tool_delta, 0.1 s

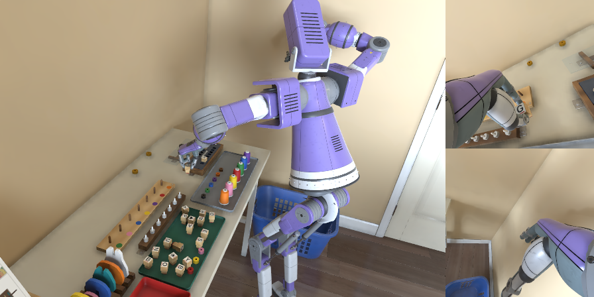R 421 452 1816, 0 100 0, -59 0 80, 96, tips 15 -12 123, 21 106 124, 4 106 125, -13 107 122. L -90 776 1225, 0 100 0, 100 0 -7, 9, tips 16 -29 124, 17 -60 125, 6 -45 62, -10 -43 55. Base. Camera 893, 4 48 87, 100 -8 0

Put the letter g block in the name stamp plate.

R500500500 L564501500500500510491t502483495i502516494m500500500r500500500 B500500500
